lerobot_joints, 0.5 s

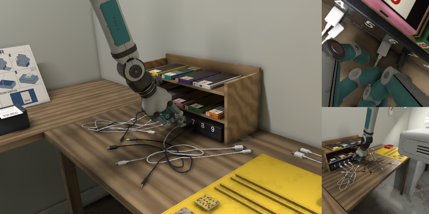R joints -8 58 105 12 -15 95, 667 73 40, 53 2 -85, -15 -98 -11, 26, tips 0 -26 140, -21 7 90, 16 21 147, 10 0 116, 8 -11 115. Torso joints 808. Base. Camera 159 -779 459, 45 82 -34, 86 -50 -7
{"j1.pos": -8.1, "j2.pos": 57.8, "j3.pos": 105.1, "j4.pos": 12.5, "j5.pos": -15.4, "j6.pos": 95.5, "grip.pos": 16, "thumb_x.pos": 0.0, "thumb_y.pos": -26.3, "thumb_z.pos": 139.6, "index_x.pos": -21.0, "index_y.pos": 6.6, "index_z.pos": 90.4, "middle_x.pos": 15.5, "middle_y.pos": 21.3, "middle_z.pos": 146.6, "ring_x.pos": 10.3, "ring_y.pos": 0.0, "ring_z.pos": 116.2, "little_x.pos": 8.3, "little_y.pos": -11.0, "little_z.pos": 114.8, "t1.pos": 808.3, "forward.pos": 0.0, "left.pos": 0.0, "turn_left.pos": 0.0}

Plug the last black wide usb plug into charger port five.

{"j1.pos": -8.3, "j2.pos": 54.3, "j3.pos": 107.6, "j4.pos": 19.8, "j5.pos": -10.8, "j6.pos": 88.3, "grip.pos": 20, "thumb_x.pos": 0.0, "thumb_y.pos": -28.0, "thumb_z.pos": 141.9, "index_x.pos": -19.9, "index_y.pos": 6.6, "index_z.pos": 93.2, "middle_x.pos": 15.7, "middle_y.pos": 21.4, "middle_z.pos": 146.6, "ring_x.pos": 9.1, "ring_y.pos": -12.6, "ring_z.pos": 100.8, "little_x.pos": 11.2, "little_y.pos": -3.2, "little_z.pos": 110.5, "t1.pos": 808.3, "forward.pos": 0.0, "left.pos": 0.0, "turn_left.pos": 0.0}
